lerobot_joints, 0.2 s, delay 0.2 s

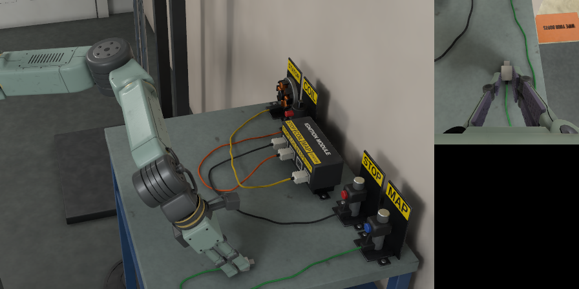R joints 5 101 98 75 108 85 -91, 803 -392 28, 51 9 -86, 16 -99 0, 21. Torso joints 618. Camera 730 -1192 883, 4 80 -59, 100 -5 0
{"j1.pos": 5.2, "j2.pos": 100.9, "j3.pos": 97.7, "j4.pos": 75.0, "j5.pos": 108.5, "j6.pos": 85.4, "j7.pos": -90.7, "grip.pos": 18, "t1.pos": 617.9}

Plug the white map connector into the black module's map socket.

{"j1.pos": 2.7, "j2.pos": 103.5, "j3.pos": 95.7, "j4.pos": 74.8, "j5.pos": 106.3, "j6.pos": 86.7, "j7.pos": -87.6, "grip.pos": 0, "t1.pos": 617.9}
